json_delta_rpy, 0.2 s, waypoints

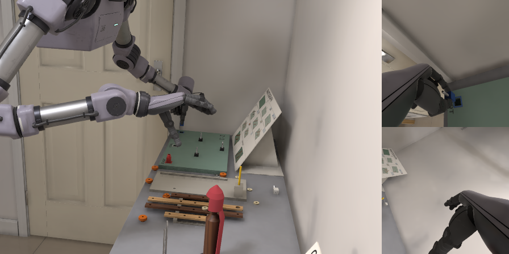R 351 -149 346, 70 8 -71, 60 48 64, 96, tips 15 -12 123, 26 105 124, 5 106 125, -16 106 122, -40 102 103. L 213 743 76, 0 0 -100, 35 -94 0, 4, tips 14 -33 123, 21 -59 125, 5 -45 63, -12 -42 56, -28 -39 51. Base. Camera 445 -1199 690, -9 95 -31, 99 11 6

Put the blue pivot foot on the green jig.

{"right": {"position": {"x": -0.3, "y": -0.5, "z": 0.0}, "rotation": {"roll": 0.0, "pitch": 0.0, "yaw": 0.1}, "index": {"index_x": 0.0, "index_y": -0.1, "index_z": 0.0}, "middle": {"middle_x": 0.0, "middle_y": -0.1, "middle_z": 0.0}, "ring": {"ring_x": 0.0, "ring_y": -0.1, "ring_z": 0.0}}, "left": {"position": {"x": -1.1, "y": 0.4, "z": -8.3}, "rotation": {"roll": 0.5, "pitch": 0.3, "yaw": 0.5}, "grip": 0.00, "thumb": {"thumb_x": 3.9, "thumb_y": -19.4, "thumb_z": -6.8}, "index": {"index_x": -1.9, "index_y": 18.7, "index_z": -8.7}, "middle": {"middle_x": 0.0, "middle_y": 0.0, "middle_z": -0.1}, "ring": {"ring_x": 0.2, "ring_y": 0.9, "ring_z": 0.4}, "little": {"little_x": 0.2, "little_y": -0.1, "little_z": -0.1}}, "base": {"forward": 0.1, "left": -0.1, "turn_left": 0.0}}
